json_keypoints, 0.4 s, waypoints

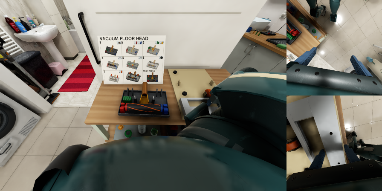R 118 -484 883, 1 -1 -100, -82 57 -1, 62. L 364 203 1162, 0 0 -100, 0 100 0, 110. Base. Head -34 49. Camera 94 -44 1301, 55 -37 -75, -57 -82 0
{"right": {"points": [117.3, -483.2, 1003.0, 151.9, -507.2, 883.4, 84.4, -460.5, 882.7]}, "left": {"points": [363.6, 203.3, 1282.1, 363.5, 268.2, 1162.0, 363.6, 138.2, 1162.1]}, "base": [0.0, 0.0, 0.000], "head": [-0.601, 0.847]}

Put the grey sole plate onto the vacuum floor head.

{"right": {"points": [117.3, -483.3, 1003.0, 144.1, -501.8, 883.3, 92.3, -466.0, 882.7]}, "left": {"points": [363.6, 203.2, 1282.2, 363.5, 268.1, 1162.1, 363.6, 138.1, 1162.2]}, "base": [-0.1, -0.1, 0.000], "head": [-0.600, 0.847]}
